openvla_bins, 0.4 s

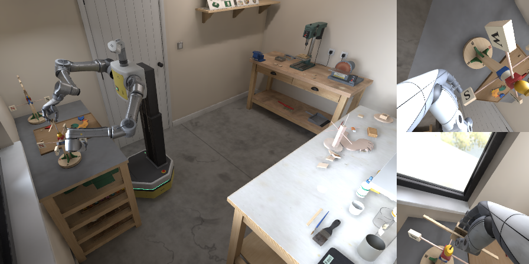R -960 -79 1552, 4 90 43, -97 14 -20, 17, tips 16 35 134, 25 68 135, 6 68 135, -11 47 60. L -815 49 1627, -23 -59 78, 0 -80 -61, 42, tips 12 -11 130, 16 -91 131, 7 -47 80, -11 -43 71. Base. Camera 2081, 0 -81 -59

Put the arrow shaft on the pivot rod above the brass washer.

129 133 133 128 127 126 5 128 128 128 128 128 128 128 128 128 128 128 128 128 128 128 128 128 128 103 128 128 128 128 128 128 128 128 128 128 128 128 128 128 128
